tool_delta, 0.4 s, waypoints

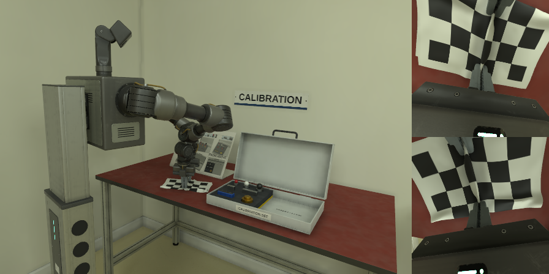R -96 531 1403, 2 98 18, 99 0 -14, 3. L -82 532 1515, -3 98 -17, -99 0 14, 4. Base. Camera 553, 1 19 98, 100 -3 0

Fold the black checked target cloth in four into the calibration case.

R516501421500500497497 L511501419501500496496 B500500500
